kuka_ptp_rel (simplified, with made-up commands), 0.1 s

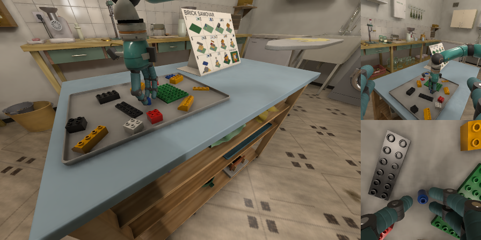R joints 81 67 -68 109 -101 83 -61, 467 -231 811, 1 -4 -100, 53 -84 4, 22, tips 0 -20 145, 12 19 146, -12 19 147. L joints 21 52 31 141 -72 55 -104, 378 175 1135, 46 -89 -7, -89 -46 5, 126, tips 0 75 145, 12 -74 147, -12 -74 147. Torso joints 433. Base. Head -46 38. Camera 163 -62 981, 55 -57 -61, -72 -70 0

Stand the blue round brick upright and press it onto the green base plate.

R: PTP_REL {A1 -0.05, A2 -0.02, A3 -0.03, A4 0.08, A5 -0.07, A6 -0.03, A7 0.10}
R: GRIP(21.9)
